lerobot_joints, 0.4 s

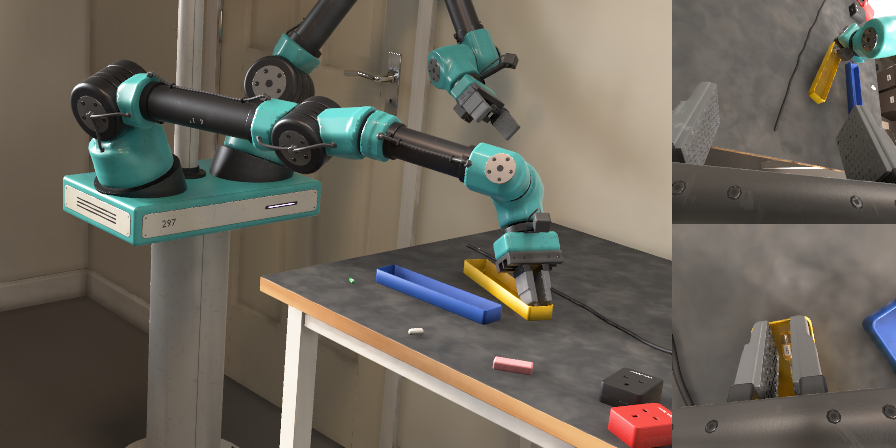R joints -15 89 13 133 -58 52, 910 29 32, 54 -24 -81, -42 -91 -1, 14. L joints 26 13 128 126 32 40, 534 340 224, 88 -20 -42, 0 -91 42, 94. Camera 1926 -1364 616, -70 65 -28, 66 74 7
{"right_j1.pos": -14.8, "right_j2.pos": 88.9, "right_j3.pos": 13.3, "right_j4.pos": 132.7, "right_j5.pos": -58.3, "right_j6.pos": 52.3, "right_grip.pos": 15, "left_j1.pos": 26.3, "left_j2.pos": 13.3, "left_j3.pos": 128.0, "left_j4.pos": 126.4, "left_j5.pos": 32.0, "left_j6.pos": 39.9, "left_grip.pos": 100}

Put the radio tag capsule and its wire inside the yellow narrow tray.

{"right_j1.pos": -15.0, "right_j2.pos": 88.5, "right_j3.pos": 13.6, "right_j4.pos": 132.7, "right_j5.pos": -58.5, "right_j6.pos": 52.3, "right_grip.pos": 15, "left_j1.pos": 26.3, "left_j2.pos": 13.3, "left_j3.pos": 128.0, "left_j4.pos": 126.4, "left_j5.pos": 32.0, "left_j6.pos": 39.9, "left_grip.pos": 100}
